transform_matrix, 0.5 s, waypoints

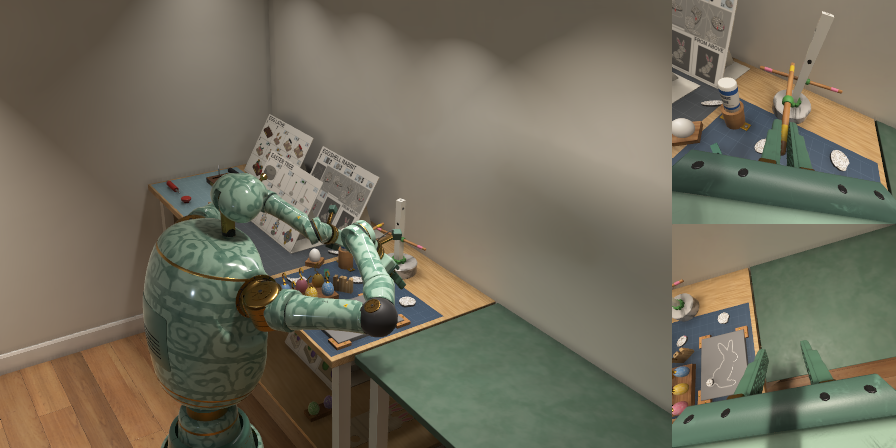R 486 -254 312, 61 -1 -79, -2 -100 0, 46. L 650 215 193, 84 24 -48, 27 -96 1, 9. Base. Camera -643 -1734 1368, 48 76 -43, 85 -53 0
right matrix: 0.794 -0.019 0.608 0.486 -0.018 -1.000 -0.008 -0.254 0.608 -0.005 -0.794 0.312; gripper: 0.046
left matrix: 0.463 0.275 0.843 0.650 0.143 -0.961 0.235 0.215 0.875 0.011 -0.485 0.193; gripper: 0.009
base: 0.000 0.000 0.000

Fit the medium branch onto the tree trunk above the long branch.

right matrix: 0.794 -0.019 0.608 0.486 -0.018 -1.000 -0.007 -0.254 0.608 -0.005 -0.794 0.312
left matrix: 0.477 0.186 0.859 0.663 0.112 -0.982 0.151 0.190 0.872 0.024 -0.490 0.195; gripper: 0.000
